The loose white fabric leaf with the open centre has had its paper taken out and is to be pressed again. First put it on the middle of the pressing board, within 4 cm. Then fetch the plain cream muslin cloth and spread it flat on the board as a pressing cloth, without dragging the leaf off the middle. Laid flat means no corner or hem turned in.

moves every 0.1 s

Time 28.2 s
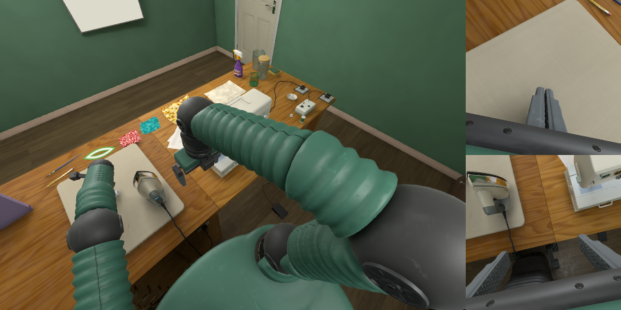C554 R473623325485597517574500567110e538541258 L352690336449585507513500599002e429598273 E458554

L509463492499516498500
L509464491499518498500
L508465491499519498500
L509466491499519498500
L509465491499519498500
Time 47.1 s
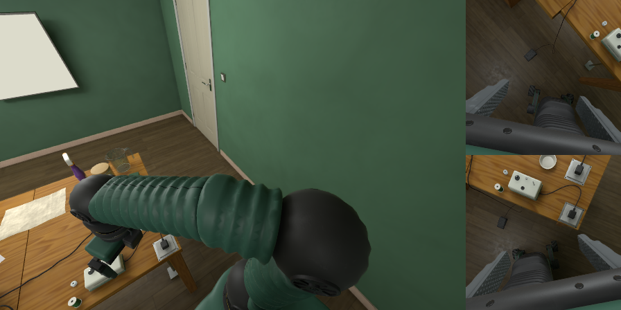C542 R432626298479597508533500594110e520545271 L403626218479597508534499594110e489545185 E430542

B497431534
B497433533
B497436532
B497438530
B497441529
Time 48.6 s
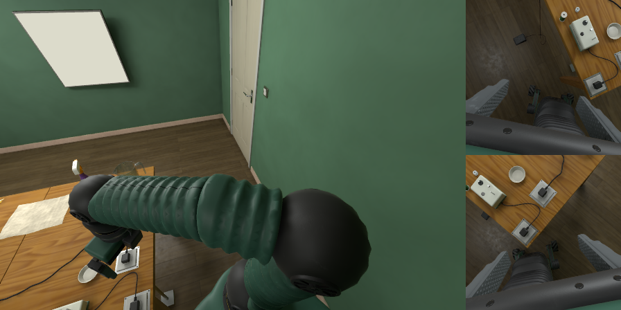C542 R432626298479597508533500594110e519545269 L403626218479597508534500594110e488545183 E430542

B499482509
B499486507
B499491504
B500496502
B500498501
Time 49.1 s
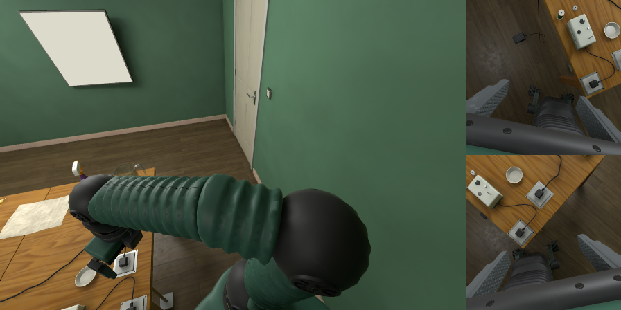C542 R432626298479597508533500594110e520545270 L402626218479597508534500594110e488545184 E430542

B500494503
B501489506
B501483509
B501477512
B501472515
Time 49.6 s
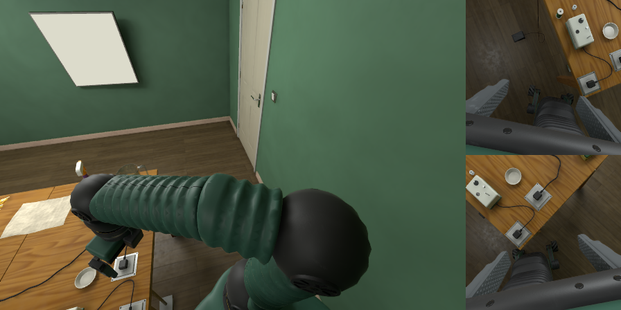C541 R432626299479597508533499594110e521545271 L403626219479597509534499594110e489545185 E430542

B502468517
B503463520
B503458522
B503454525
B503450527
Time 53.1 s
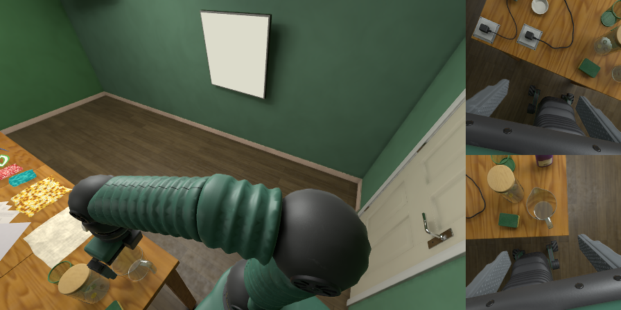C542 R432626298479597508533500594110e520545269 L402626217479597508534500594110e488545183 E430542

B500495502
B500497502
B500494504
B499487509
B499481513
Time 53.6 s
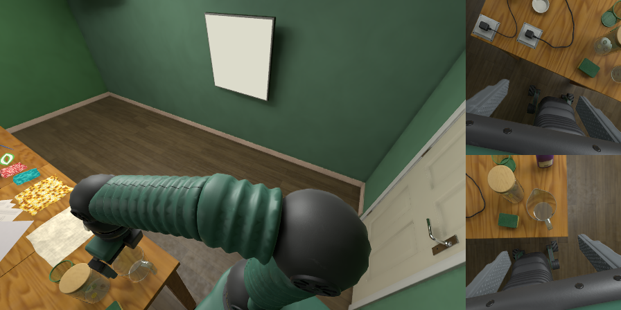C541 R432626299479597508533499594110e521545272 L403626219479597509534499594110e489545186 E430542

B499475517
B498470520
B498464524
B498460528
B498456531
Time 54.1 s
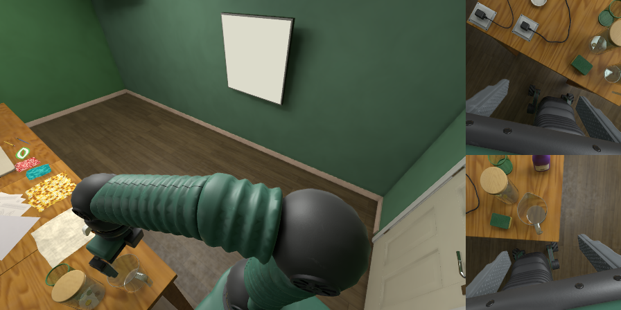C542 R432626299479597508533500594110e520545270 L403626219479597508534499594110e488545184 E430542

B498451534
B498446537
B498443539
B498440542
B499436544
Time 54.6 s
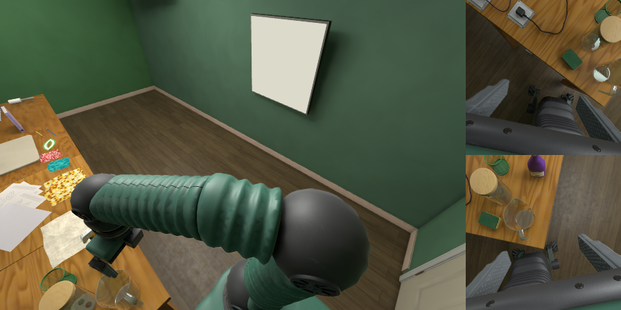C542 R432626299479597508533499594110e520545269 L403626219479597508534499594110e487545183 E430542

B498433546
B498431547
B498430548
B499429549
B498428550
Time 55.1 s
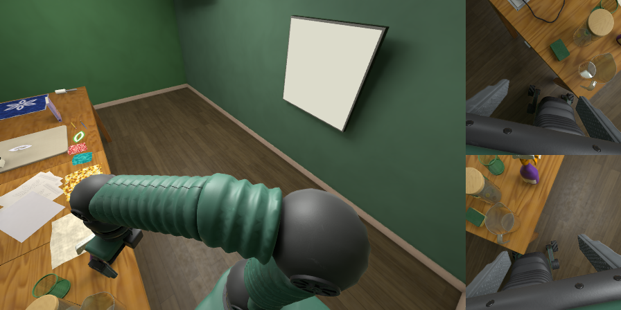C542 R432626299479597508533500594110e519545268 L403626218479597508534499594110e486545182 E430542

B498428550
B498428549
B499428549
B499429549
B498431547
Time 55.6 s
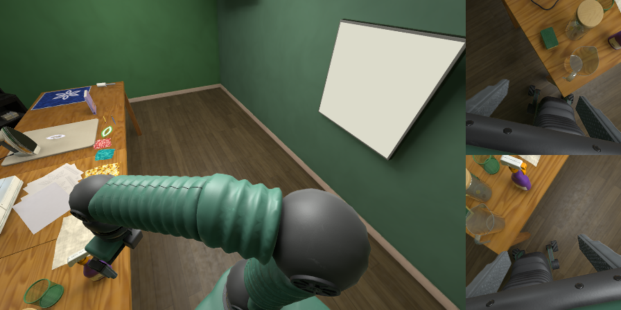C542 R432626298479597508533500594110e519545267 L403626218479597508534499594110e486545182 E430542

B498434546
B498436544
B498439542
B498442540
B499446537
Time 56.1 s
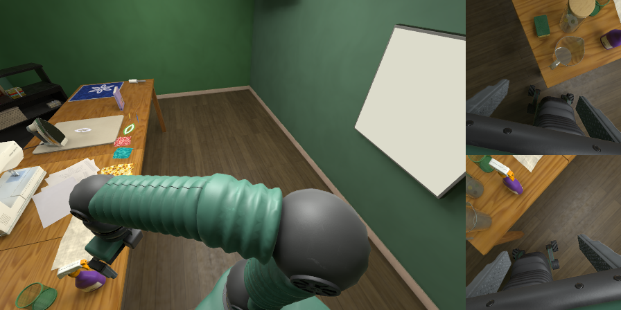C542 R432626298479597508533500594110e519545268 L403626218479597508534500594110e487545182 E430542

B498450534
B498455532
B498459528
B499464525
B499470521
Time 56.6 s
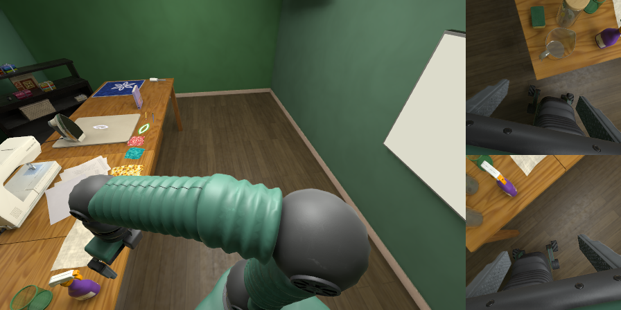C542 R432626298479597508533500594110e519545268 L402626218479597508534500594110e487545183 E430542

B499475517
B499480513
B499486510
B499492506
hold
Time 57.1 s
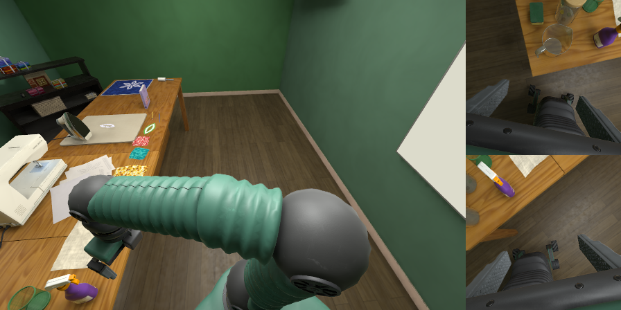C542 R432626298479597508533500594110e520545270 L402626217479597508534500594110e488545184 E430542

hold
hold
hold
hold
hold
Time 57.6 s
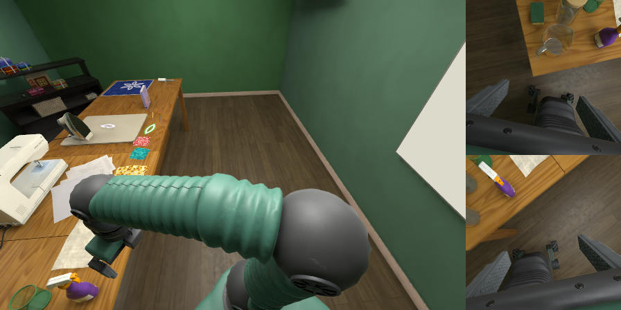C542 R432626298479597508533500594110e520545271 L403626218479597508534499594110e489545185 E430542

B501498501
B503492504
B507484508
B510477512
B513470515
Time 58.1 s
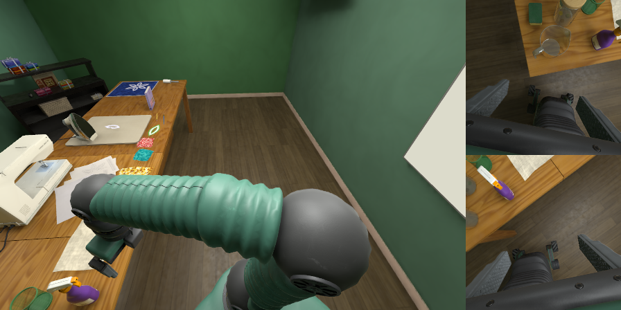C541 R432626300479597508533499594110e521545271 L403626219479597509534499594110e489545186 E430542

B516463518
B519458521
B521453524
B524448527
B526444529
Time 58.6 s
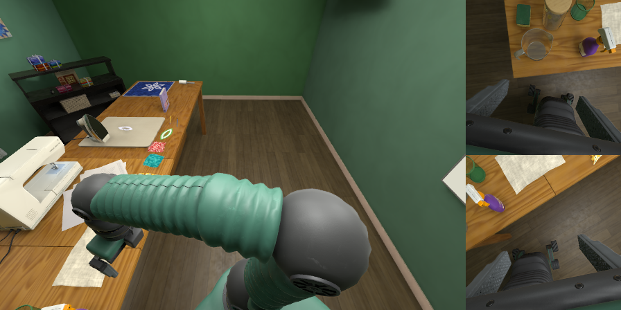C542 R432626299479597508533499594110e521545269 L403626219479597508534499594110e489545183 E430542

B527441530
B528439531
B529438532
B529437532
B528437532
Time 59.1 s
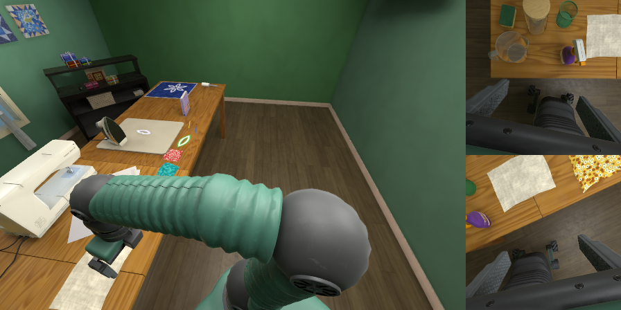C542 R432626298479597508533500594110e521545267 L403626218479597508534499594110e488545182 E430542

B528438532
B528440531
B526442529
B524446527
B522451525
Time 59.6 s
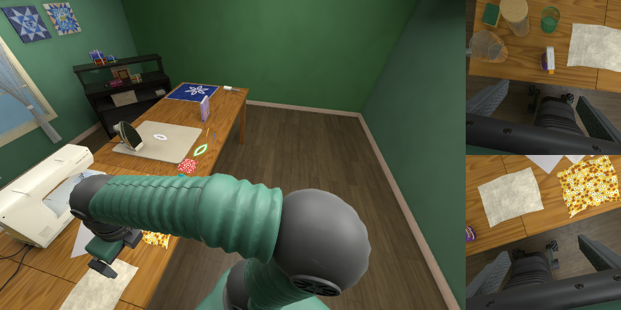C542 R432627298479597508533500594110e521545267 L403626218479597508534500594110e488545181 E430542

B520456523
B518461520
B515467517
B511474513
B508481509
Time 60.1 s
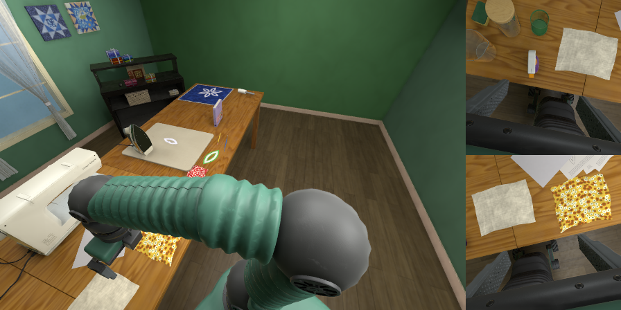C542 R432627297479597507533500594110e520545268 L403626217479597508534500594110e489545182 E430542

B505488506
hold
hold
hold
B500499500 E507501
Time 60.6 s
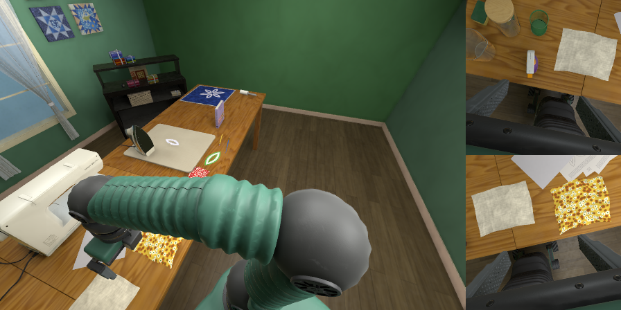C542 R432626298479597508533500594110e520545271 L403626217479597508534499594110e489545185 E430542

E527505
E557511
E591517
E619522
E639526
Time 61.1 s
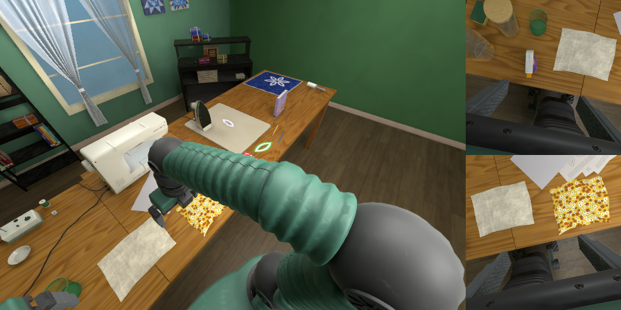C546 R466625321484597516568500573110e535544260 L407624259484597516569500572110e472544194 E454546

E647528
E645527
E630524
E606519
E572513
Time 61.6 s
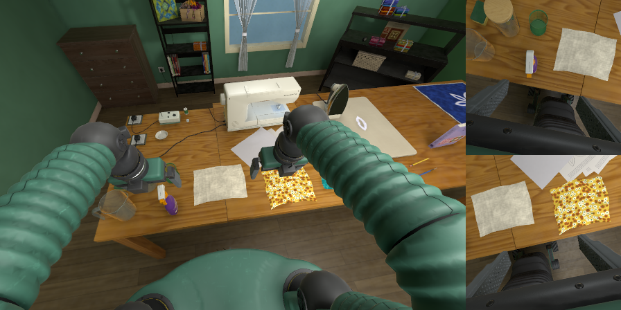C554 R533622323498597523599500510110e546541231 L448622315498597522600499509110e455541223 E495554

hold
hold
hold
hold
hold
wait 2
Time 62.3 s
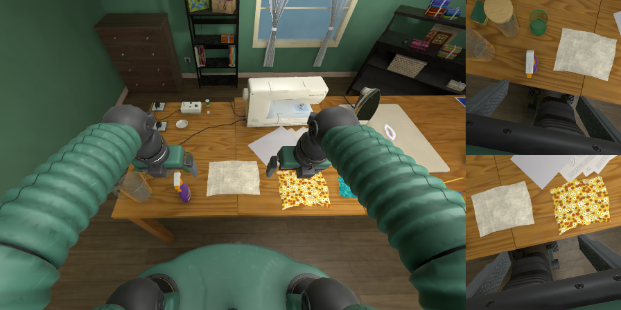C555 R541622319500597523600500501110e546541227 L456622319500597522600499500110e454541227 E500555

R489513512499500500479 L511514511499499500479
R478528524497499500460 L523528523497499500460
R474535533496499500467 L528536530497499500460
R474535534497499500460 L528536531497499500460
R474534531498499500500 L527535528497499500500
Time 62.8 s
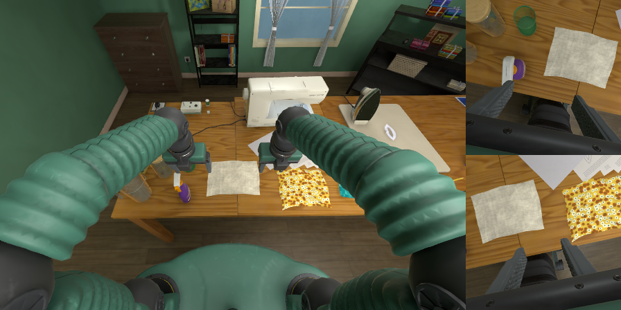C555 R530638332500599517600499502050e547540247 L468637332499599517600500502088e452540246 E500555

R474535527498499501476 L526536525498499500460
R477539523498499501500 L523540522499499500460
R483544519 L519544518499499499467
R490548512500499500500 L512549510
R495551505 L505551504
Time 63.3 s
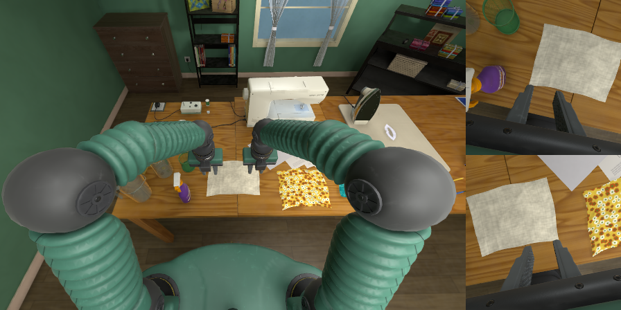C555 R521661343500599513600500504033e545547272 L477661341500599513600500504034e452547271 E500555

R497552500 L502551500
R499552499 L501552498
R500552499 L500553499
R501548499 L500549499
R501530499 L500530498
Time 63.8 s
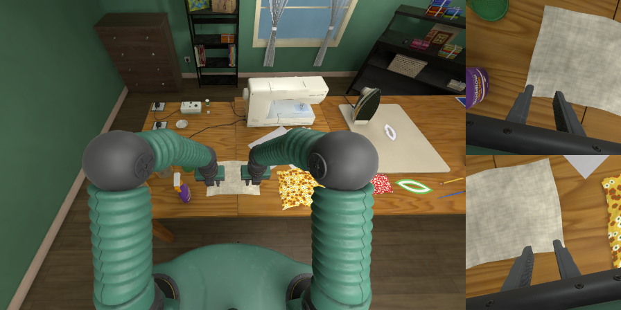C555 R521689342500599513600500504033e541558288 L477689341500599513600500504034e457558288 E500555

L500510498
R500499498
hold
R500501499 L500500499
R501511499 L500511499
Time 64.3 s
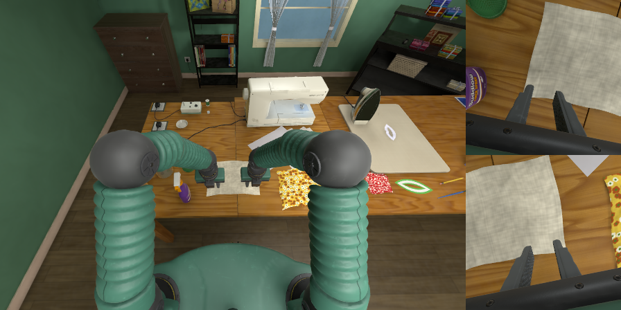C555 R521690343500599514600500504033e540559290 L477690341500599514600500504034e458559290 E500555

R502522498 L500522497500500501500
R502527498 L500527496
R503526498 L500525497
R502515498 L499515498
R500504499
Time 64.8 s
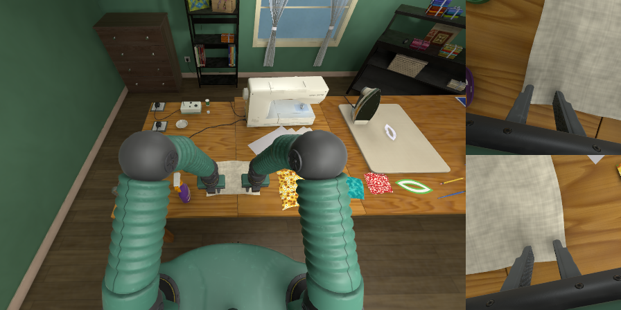C555 R522702342500599514600500504033e537566296 L477702340499599514600501504034e463566295 E500555

hold
hold
R500499499 L500499499
R500501499 L500501499
R500503499 L500503499
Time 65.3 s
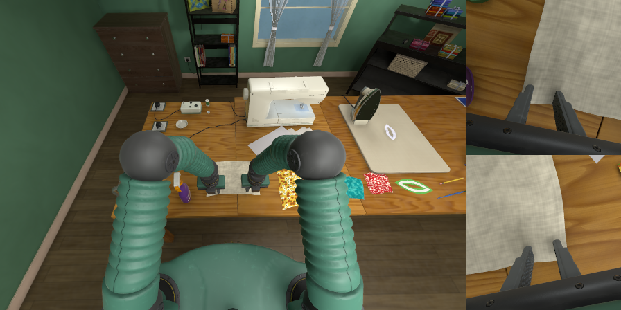C555 R522703342500599514600500504033e536567297 L477703340499599514600501504034e463566296 E500555

R500504499 L500504499
R500504500 L500505499
R500504500 L500505499
R500499500 L500498499
hold
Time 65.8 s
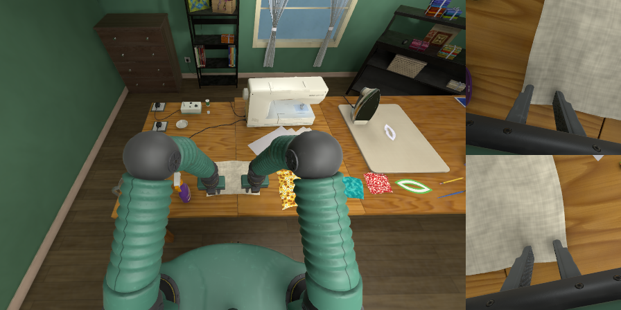C555 R522704342500599514600500504033e536568298 L477704340499599514600500504034e463567297 E500555

hold
hold
R500499499
hold
L500499500
R500500500 L500500500
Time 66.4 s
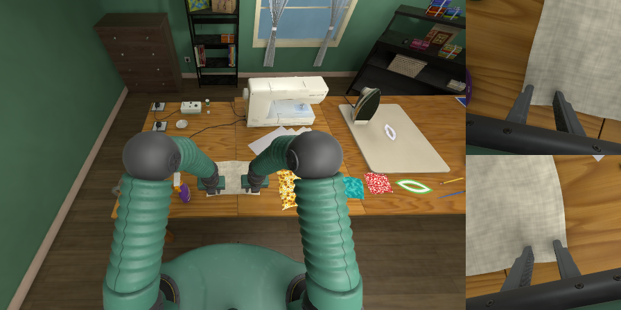C555 R522704342500599514600500504033e536567297 L477704340499599514600501504034e463567296 E500555

L500501499
L499501499
R499501500500500501492 L500502499500500500492
R498501499 L502501500
R496501499501500500492 L504501500500499500492
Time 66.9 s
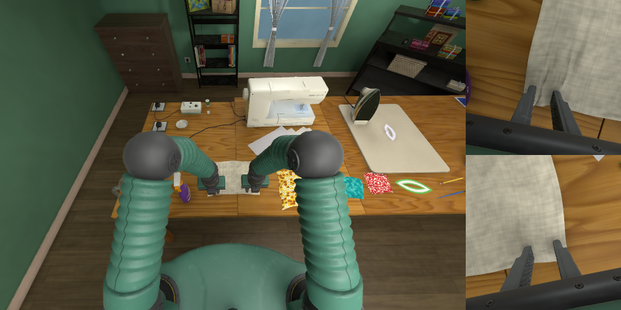C555 R521704343499599514600501504033e536568298 L477704341499599514600500504026e463567297 E500555

R495501499 L504501500500500500492
R494501500 L504501499500500500492
R494501500 L504501499500500500492
R495501499500500500492 L505501499500500500494
R495501499 L505501500500500500496
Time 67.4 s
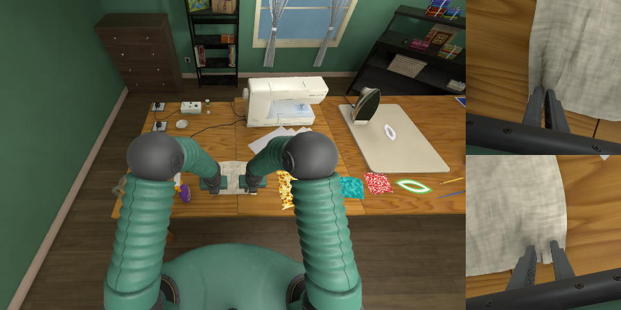C555 R519704343499599515600500504024e534568298 L479704341499599514600500504008e465567297 E500555

R496501499500500500492 L504501500
hold
R499501499500499500496
L501501499500500500497
R499501499500500501497
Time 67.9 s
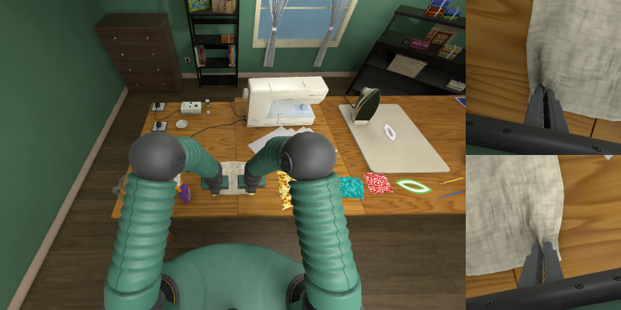C555 R518704342500599515600500505006e533568297 L481704341499599514600500504005e466568297 E500555

hold
hold
hold
R499497499499500499500 L501498500
R499492500 L501493500
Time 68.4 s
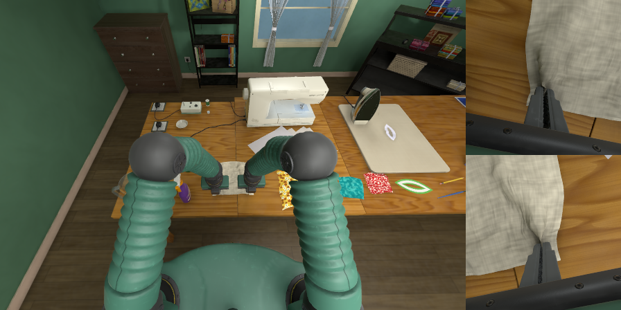C555 R518703342500599514600500504002e533568297 L481703341499599514600500504004e466567296 E500555

R499481503 L500481503500500499500
R499469506 L500469505
R499461507 L500460507
R499457508 L500457509
R500456509 L500456509
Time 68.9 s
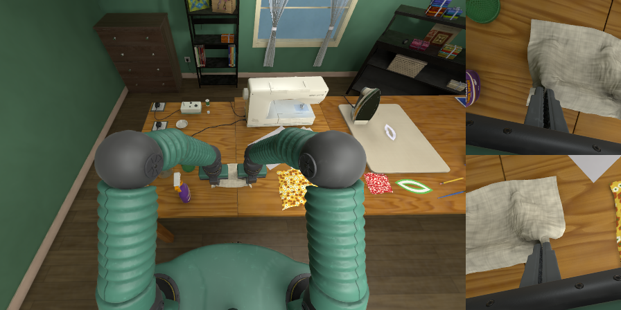C555 R517688346500599514600500504002e538560290 L481688344500599514600499504004e459559290 E500555

R500456509 L500456508
R500454506 L499454506
R499452502 L499452503499501500500
R499449498500501500500 L500449500
R499447495 L499448497500501501500
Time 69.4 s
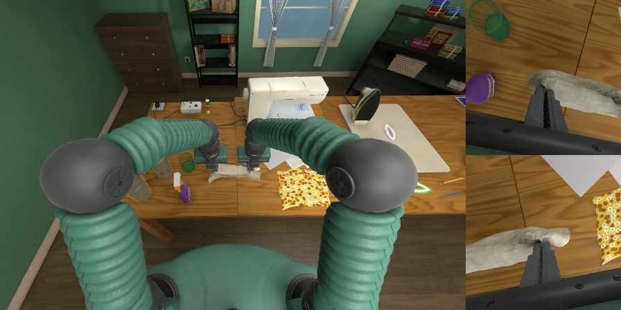C555 R517663348500599514600500504002e542551278 L481663347500599514600499503004e455550278 E500555

R500446493499502500500 L499447495500501501500
R500447492499502500500 L500446494500502500500
R499447493 L500447494
R499451493500501500500 L500451495499501500500
R500469495 L500469496
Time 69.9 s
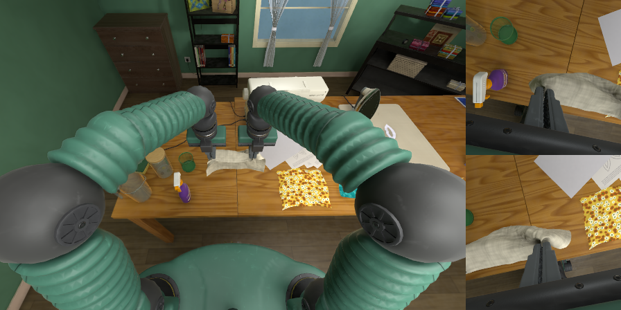C555 R517633345500599514600500501002e544544265 L480633344500599514600499501004e453544265 E500555

R500489498 L500489498
hold
hold
hold
hold
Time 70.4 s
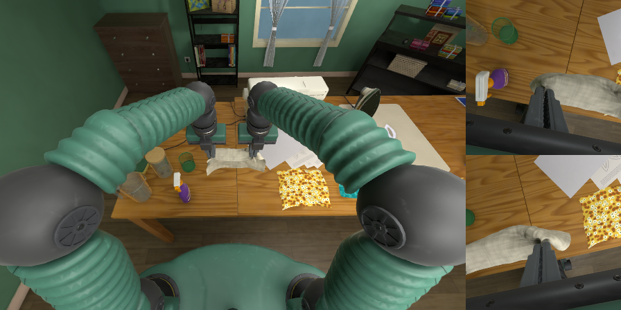C555 R517633344500599514600500501002e544544264 L480633344500599513600500501004e453544264 E500555

R501498497
hold
hold
hold
hold
